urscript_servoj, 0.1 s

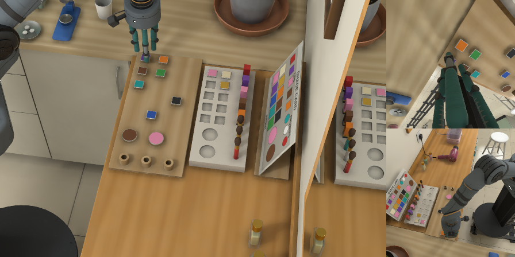R joints -44 28 53 91 -11 42 -41, 573 224 51, 0 0 -100, 72 -69 0, 42. Torso joints 793. Base. Camera 237 -1028 1477, 21 54 -82, 94 -35 1
servoj([-0.7668, 0.4869, 0.9264, 1.5888, -0.1872, 0.7261, -0.7162])
rq_move(172)
set_torso([0.793])
set_base([0.000, 0.000, 0.0000])

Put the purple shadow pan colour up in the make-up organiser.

servoj([-0.7645, 0.4864, 0.9415, 1.5865, -0.1787, 0.7121, -0.7185])
set_base([0.000, 0.000, -0.0004])
